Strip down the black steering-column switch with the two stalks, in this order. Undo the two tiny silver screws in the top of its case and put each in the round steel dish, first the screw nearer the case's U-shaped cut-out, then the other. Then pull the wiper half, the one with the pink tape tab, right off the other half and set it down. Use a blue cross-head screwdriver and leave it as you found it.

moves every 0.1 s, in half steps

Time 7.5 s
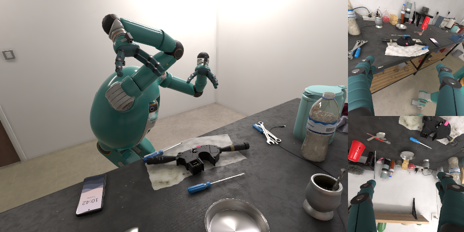C525 R474535408546561435573516566126t500425646i512574647m488574647e500530488 L535577505485541410402482507126t500575645i512426647m488426647e536617596

hold
R500494500 L500494500e500490507
R497482501e505488484 L498480499e499468521
R494466501499500497500e508476476 L497464501499500497500e496446528
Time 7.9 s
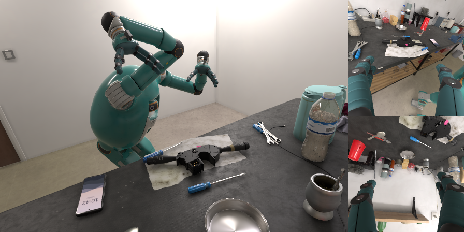C525 R473532408546560435574515566126t500425646i512574647m488574647e501529487 L535574505486541410402482507126t500575645i512426647m488426647e536614598

R494452501e505466477 L499450502e495434527
R497446501e499460483 L499444502e495430523
R497448501e497460489 L499446502e493434519
R499456502e497464493 L498454499e488444516
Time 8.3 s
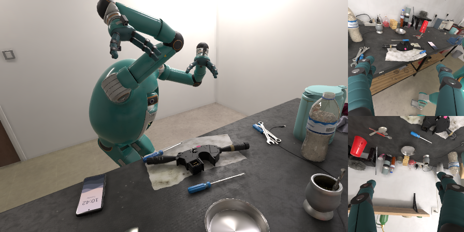C525 R472520408546560435574515566126t500425646i512574647m488574647e501520483 L534562506486541410402483508126t500575645i512426647m488426647e535599603

R499458502e496466495 L498456499498500499500e484446514
R500458500499500497500e495468497 L500458500e483446515
R500462500e495472497 L502460501e482446514
R500462500500500500500e493476496 L502462501e479444515
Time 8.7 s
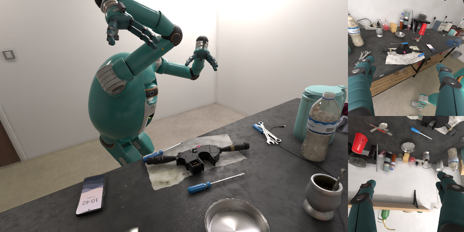C525 R472511408547559434574514566126t500425646i512574647m488574647e500513482 L534553506486541410402483508126t500575645i512426647m488426647e532587606

R504468498501500503500e495482497 L503470499e473448516
R509484496e497498498 L503490499501500503500e470462517
R511502497501498503500e503510495 L504506498502500504500e481484512
hold
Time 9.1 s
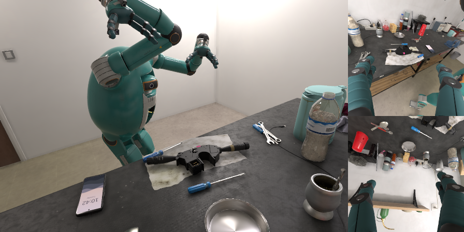C525 R474509408546561435573516566126t500425646i512574647m488574647e499512481 L535552505485541410402482508126t500575645i512426647m488426647e526578609

R503502499 L503502499
hold
hold
E500504
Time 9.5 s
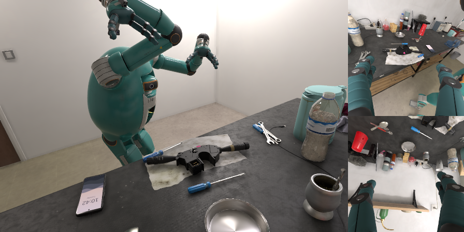C525 R474509408546561435573516566126t500425646i512574647m488574647e500513481 L535551505485541410402482508126t500575645i512426647m488426647e526579609

E500523
E500550
E500570
E500572
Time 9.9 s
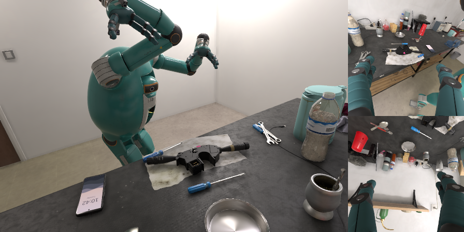C525 R474509408546560435573516566126t500425646i512574647m488574647e500513481 L535551505485541410402482508126t500575645i512426647m488426647e526579609

E500551
hold
hold
hold
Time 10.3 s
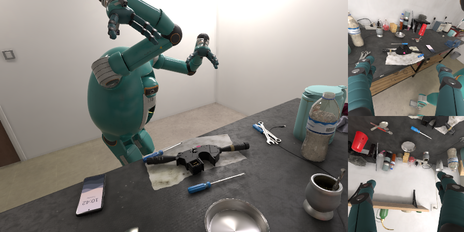C525 R474509408546560435573516566126t500425646i512574647m488574647e500513481 L535551505485541410402482508126t500575645i512426647m488426647e526579609

hold
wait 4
R499500497499502502500
R498500492
R499500487498504503500e501502503
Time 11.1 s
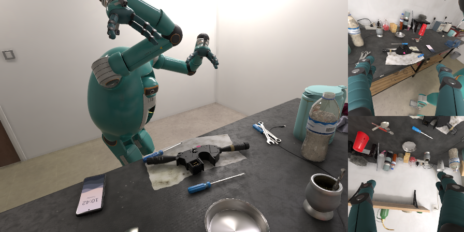C525 R474509407545561434574517566126t500425646i512574647m488574647e500513480 L535551505485541410402482508126t500575645i512426647m488426647e526579609

R496502483497504505500e501502503
R496502481494504506500e502504501
R494502475493506507500e503506499
R494502472492506509500e502506501
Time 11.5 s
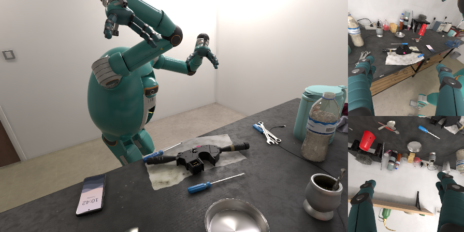C525 R473509402540560431575522562126t500425646i512574647m488574647e500514481 L535551505485541410402482508126t500575645i512426647m488426647e527579609

R494502468490508508500e502508501
R492502464489510510500e503510502
R491502461488510511500e504510500
R491500461487510513500e503510502
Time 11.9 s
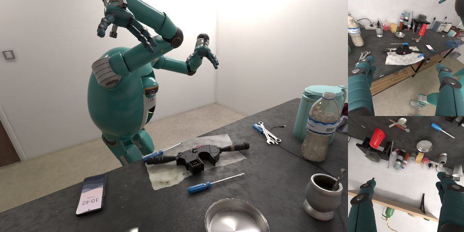C525 R470510393529557423577534554126t500425646i512574647m488574647e501515481 L535551505485541410402482508126t500575645i512426647m488426647e527579609

R491500459487510513500e504510500
R490500456484512514500e503512499
R489500453483512515500e506516499
R489498453483514515500e503514502
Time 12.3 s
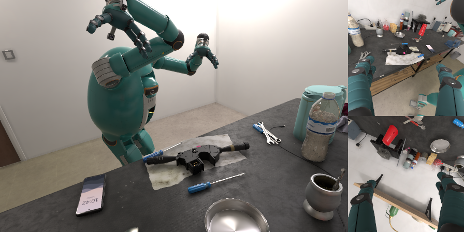C525 R468510383516550415577548543126t500425646i512574647m488574647e501518481 L535551505485541410402482508126t500575645i512426647m488426647e527578609

R491498454482514517500e504516505
R491498454479514518500e505518503
R491496454479514518500e507520500
R491496454478514519500e504518500
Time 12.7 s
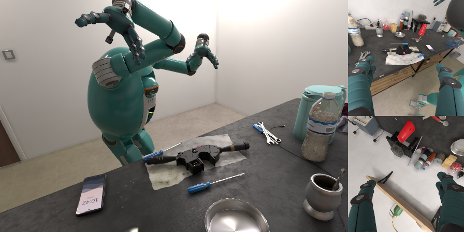C525 R465509373501538408573563527126t500425646i512574647m488574647e503521481 L535551505485541410402482508126t500575645i512426647m488426647e527579609

R492494457477514518500e503518502
R492496460477516518500e505522503
R495496464476516520500e505522503
R495496466476516520500e505522503
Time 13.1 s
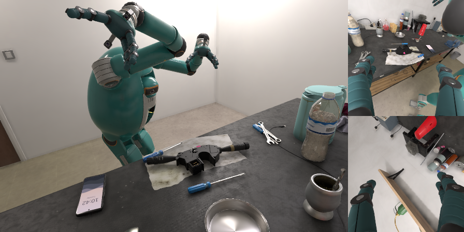C525 R463507364485521403564576506126t500425646i512574647m488574647e503525481 L535551505485541410402482508126t500575645i512426647m488426647e526578609

R496496472475518522500e505524503
R496494476473518521500e504524505
R499498483473516521500e504526505
R499496490471518520500e502524504
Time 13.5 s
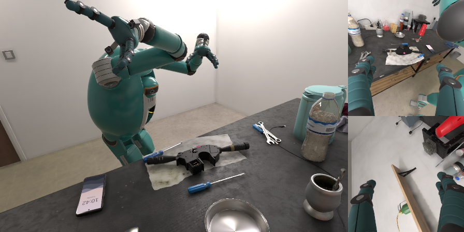C525 R462506360471498404551584483126t500425646i512574647m488574647e504530482 L535551505485541410402482508126t500575645i512426647m488426647e526578609

R500494496469518519500e503524502
R498478503463518514500
R491458514455520505500e504520493
R485434528446520492500e504508490
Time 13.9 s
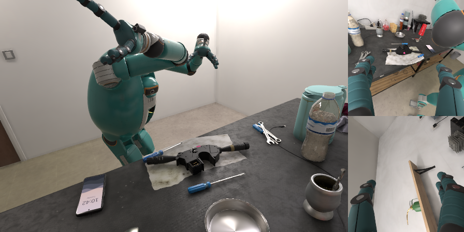C525 R461501361460472413540580456126t500425646i512574647m488574647e505535481 L535551505485541410402482508126t500575645i512426647m488426647e526579609

R469412549433522479500e506508480
R454402570421522467500e508514469
R442406589414522456500e506510464
R438426603412522449500e507510459
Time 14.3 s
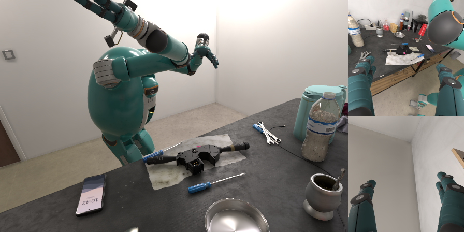C525 R449478379433443452543524413126t500425646i512574647m488574647e506536476 L535551505485541410402482508126t500575645i512426647m488426647e527578609

R442456608413522447500e506514457
R454486603412518449500e505516454
R469508594407514453500e504518448
R488522582397512464500e503528438
